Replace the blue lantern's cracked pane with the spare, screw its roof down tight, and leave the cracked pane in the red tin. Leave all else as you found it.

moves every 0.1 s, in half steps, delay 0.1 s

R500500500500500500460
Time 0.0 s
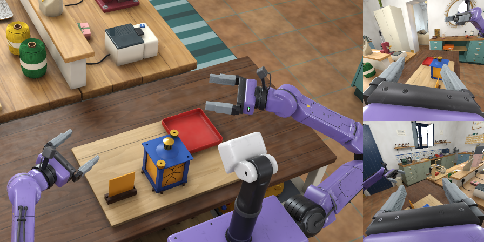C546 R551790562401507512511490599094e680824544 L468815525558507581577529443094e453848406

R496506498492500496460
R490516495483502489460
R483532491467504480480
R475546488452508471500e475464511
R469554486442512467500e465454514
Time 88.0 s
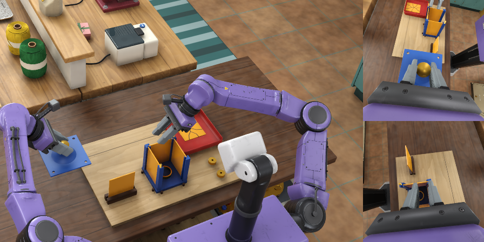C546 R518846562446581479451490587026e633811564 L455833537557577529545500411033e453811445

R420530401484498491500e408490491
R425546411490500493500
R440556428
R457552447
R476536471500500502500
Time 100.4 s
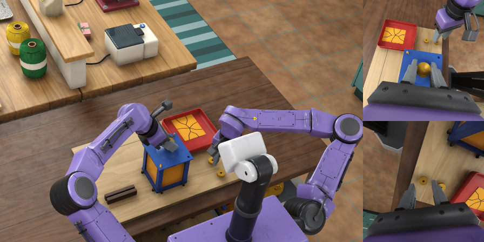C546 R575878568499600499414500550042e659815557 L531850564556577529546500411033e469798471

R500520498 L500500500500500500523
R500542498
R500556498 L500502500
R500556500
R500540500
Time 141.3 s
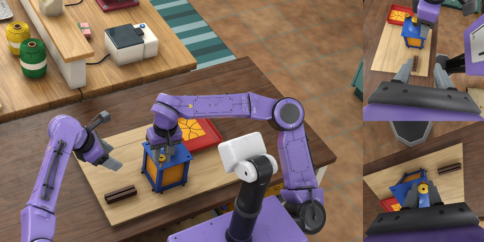C546 R523850546500600500407500463026e607796552 L489829527556577529546500411056e454810430

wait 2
R500502500
R500508500
R502512500
R502514500
R502514502
R502514502
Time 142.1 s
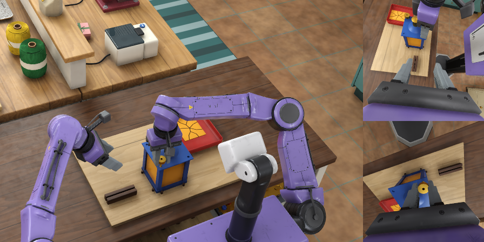C546 R524852546500600500407500463026e607797553 L489829527556577529546500411056e454810430

R500514502
R500514500
R500514500
R500514500
hold
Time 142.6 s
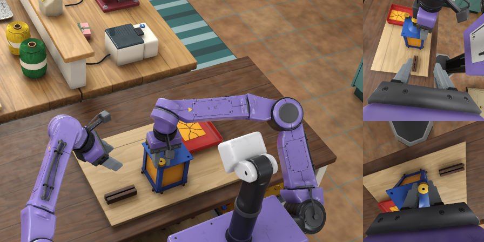C546 R524855546500600500407500463026e607798554 L489829527556577529546500411056e454810430

hold
hold
hold
R500502500500506500500
R500502500500544500500
R500502500500588500500e502492494
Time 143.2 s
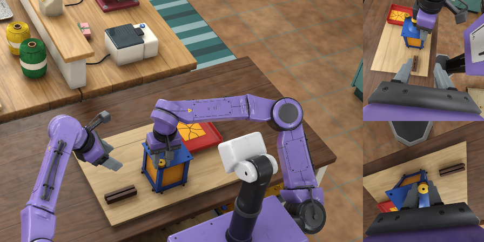C546 R524855546500600500405500469026e607798554 L489829526556577529546500411056e454810430

R500502500500620500500
R500502500500634500500
R500502500500638500500
R500502500500640500500
R500502500500638500500
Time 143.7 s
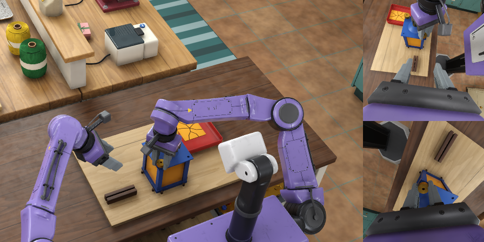C546 R524856546500600500418500558026e607797552 L489829526556577529546500411056e454810430

R500502500500638500500
R500502500500638500500e503488488
R500502500500638500500
R500502500500638500500
R500502500500638500500
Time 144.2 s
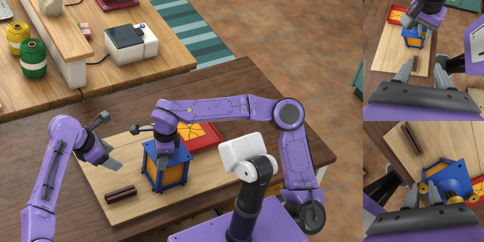C546 R524856546500600500505500600026e607795550 L489829526556577529546500411056e454810430

R500502500500638500500
R500502500500638500500
R500502502500638500500
R500502502500638500500e499484484
R500502502500638500500
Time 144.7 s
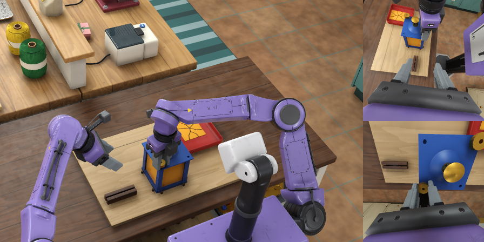C546 R524856546500600500587500549026e607792548 L489829526556577529546500411056e454810430

R500502502500638500500
R500500502500638500500
R500500502500638500500
R500500502500638500500
R500500500500638500500e497482476
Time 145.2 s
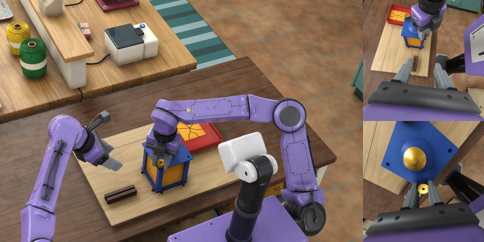C546 R524856546500600500588500453026e607789545 L489829526556577529546500411056e454810430

R500500500500638500500
R500500500500638500500
R502500500500638500500
R502500500500632500500
R502500500500594500500
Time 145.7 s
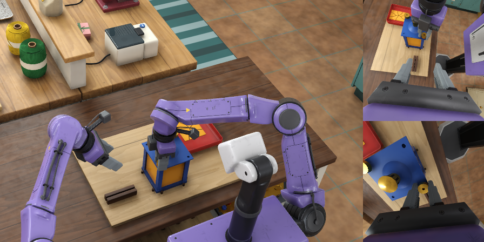C546 R524856546500600500508500400026e606786539 L489829526556577529546500411056e454810430

hold
R500500500500518500500
hold
hold
hold
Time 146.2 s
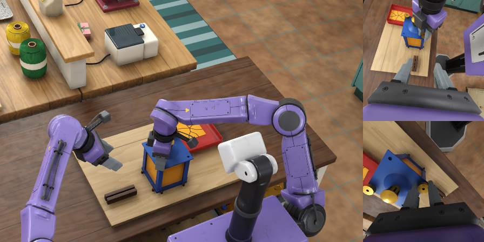C546 R524856546500600500486500401026e606785538 L489829527556577529546500411056e454810430

R502500500500454500512e502502506
R502500500500410500500
R500500500500376500500
R500500502500366500500
R500500502500362500500
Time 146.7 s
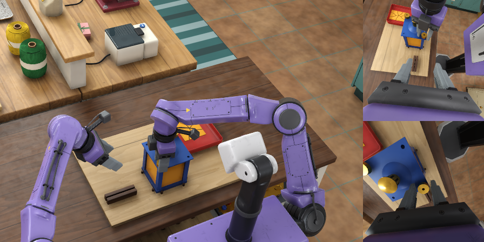C546 R524856546500600500544500410038e606787541 L489829527556577529546500411056e454810430

R500500500500362500500
R500500500500362500500
R500500500500362500500e503514516
R500500500500362500500
R500500500500362500500
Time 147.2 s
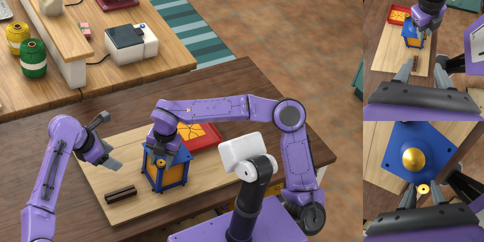C546 R524856546500600500599500489038e607790546 L489829527556577529546500411056e454810430

R500500500500362500500
R502500500500362500500
R500500500500362500500
R500500500500362500500
R500500500500362500500
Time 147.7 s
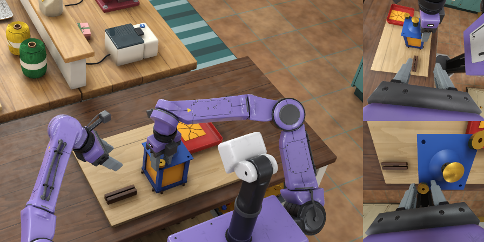C546 R524856546500600500562500578038e607794549 L489829527556577529546500411056e454810430

R500500500500360500500e502508508
R502500500500360500500
R500500500500362500500
R500500500500362500500
R500500500500362500500
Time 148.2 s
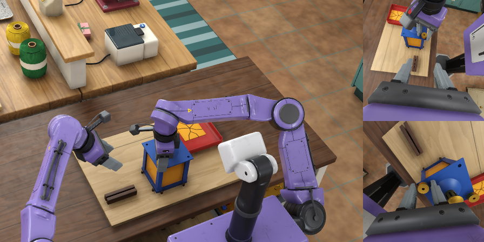C546 R524856546500600500467500594038e607796551 L489829526556577529546500411056e454810430

R500500500500362500500
R500498500500362500500
R500500500500362500500
R500500500500362500500
R502500500500362500500e500502502
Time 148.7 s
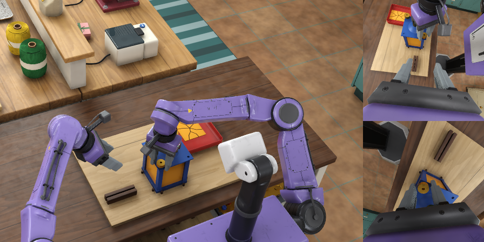C546 R524856546500600500402500522038e607798553 L489829526556577529546500411056e454810430

R502500500500362500500
R502500500500362500500
R500498498500376500474
R500500500500452500500
R500500500500538498500
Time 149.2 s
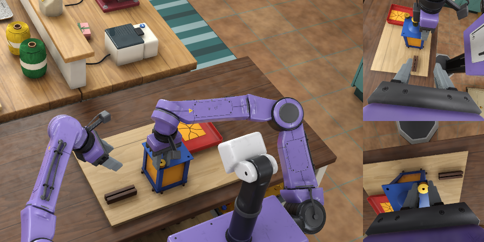C546 R524856546500600500421500439025e608799554 L489829526556577529546500411056e454810430

R500500500500606500500
R500500500500632500500
R500500500500640500500
R500500500500640500500e500490492
R500500500500640500500
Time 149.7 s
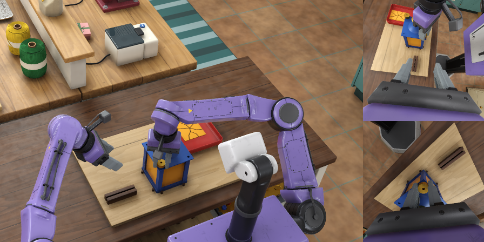C546 R524856546500600500402500522025e607798553 L489829527556577529546500411056e454810430

R500500500500640500500
R500500500500642500500
R500500500500642500500
R498500500500642500500e501488490
R498500500500640500500
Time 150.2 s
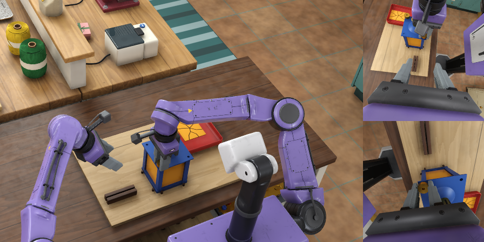C546 R524856546500600500468500595025e607796552 L489829526556577529546500411056e454810430

R498500502500640500500
R498500502500640500500
R498500502500642500500
R498500502500642502500e501486486
R498500502500642502500
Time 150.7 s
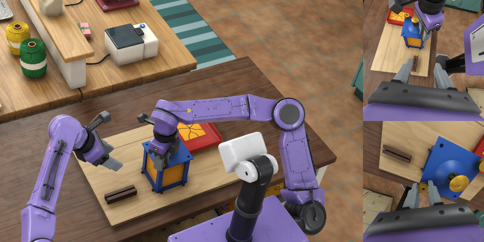C546 R524856546500600500565500576025e607794549 L490829526556577529546500411056e454810430

R500500502500642500500
R500500502500640500500
R500500502500640500500
R500500502500640500500
R500500502500642500500e497482478
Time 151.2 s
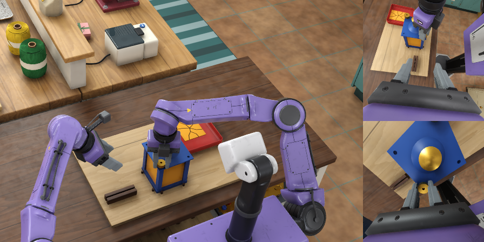C546 R524856546500600500599500484025e607791546 L489829526556577529546500411056e454810430

R500500502500642500500
R500500502500642500500
R500500502500642500500
R500500502500640500500
R500500502500640500500
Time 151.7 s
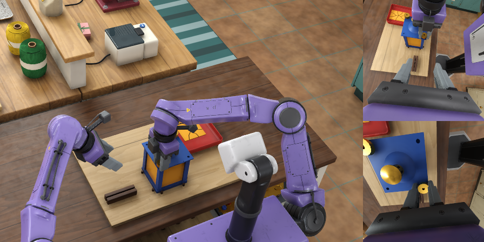C546 R524856546500600500537500407025e606787542 L489829526556577529546500411056e454810430

R500500502500634500500
R500500502500596500500
R500500502500552500500
hold
hold
